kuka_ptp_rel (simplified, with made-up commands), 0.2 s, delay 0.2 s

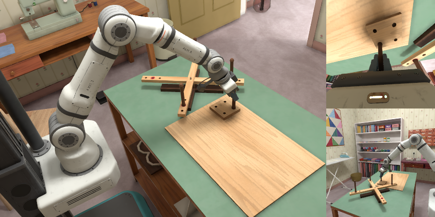R joints 8 34 98 0 22 0, 704 -85 87, 42 -6 -91, 13 99 0, 13. Torso joints 415. Base. Camera 115 -828 873, 26 71 -65, 88 -45 -14

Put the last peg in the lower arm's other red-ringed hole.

PTP_REL {A1 -0.34, A2 -1.57, A3 -0.15, A4 -0.34, A5 1.75, A6 0.61}
GRIP(0.0)
